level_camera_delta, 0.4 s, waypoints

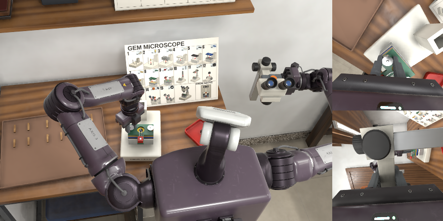R 415 1060 927, -100 0 -2, 0 100 0, 30. L -87 1269 841, 0 100 0, 70 0 72, 25. Base. Camera 1404, 4 81 59, 100 -4 0

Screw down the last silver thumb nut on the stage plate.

R501497499500500500470 L500499499500501500519 B500500500
